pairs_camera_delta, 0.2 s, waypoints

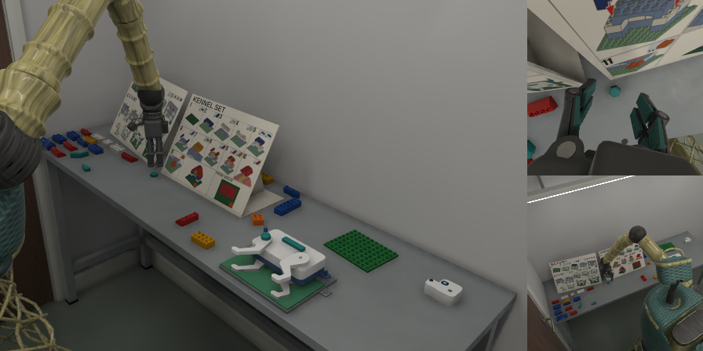R -373 -60 1760, -3 90 43, 19 43 -89, 70. Base. Camera 781, 3 -90 -43

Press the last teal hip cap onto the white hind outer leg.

position x=-3 y=+3 z=+0 | base forward=+0 left=+0 turn_left=+0.0
